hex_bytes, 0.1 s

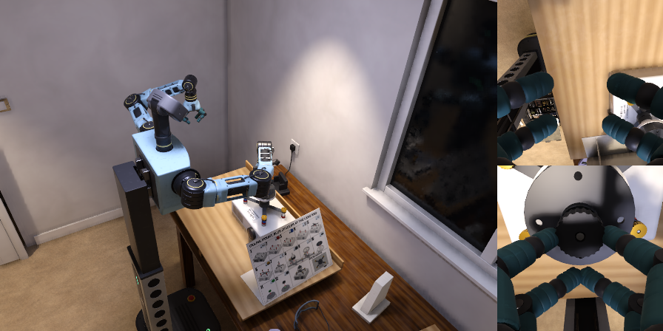R 100 1248 1506, 0 100 0, 44 0 -90, 30, tips 17 -23 130, 19 23 131, -19 6 126, -19 -5 125. L -265 1040 1746, 1 100 0, 93 -1 38, 35, tips 19 25 110, 19 -25 110, -19 -25 110, -19 25 110. Base. Camera 1607, 2 60 80, 100 -3 0

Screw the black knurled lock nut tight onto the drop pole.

800800800800800800DC8800800800800800800800800800800800800800800800800800800AFC800800800800800800800800800800800800800800800
